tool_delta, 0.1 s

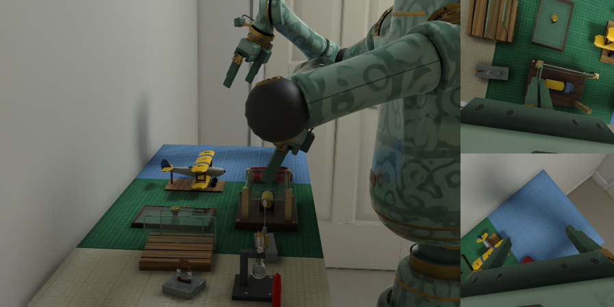R 26 194 1566, -40 89 23, 51 1 86, 110. L 78 322 1078, -40 91 4, 9 0 100, 2. Base. Camera 429, 0 25 97, 100 -1 0

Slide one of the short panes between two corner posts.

R500500500 L497500505500500500498 B500500500
